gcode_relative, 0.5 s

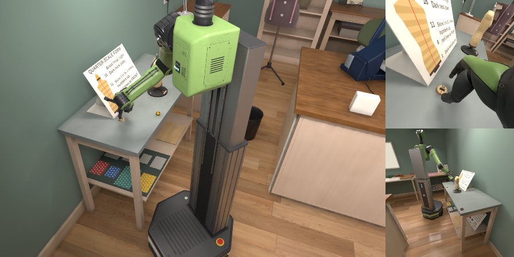R 173 -509 830, 15 -25 -96, -76 -65 5, 32, tips 15 14 124, 15 79 125, 6 43 74, -10 40 66. Base. Camera 615 743 1811, -46 -62 -64, -83 56 6

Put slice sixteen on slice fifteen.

G91 G1 X6.0 Y-5.7 Z-29.2 A1.9 B-0.4 C-1.0 S31.2
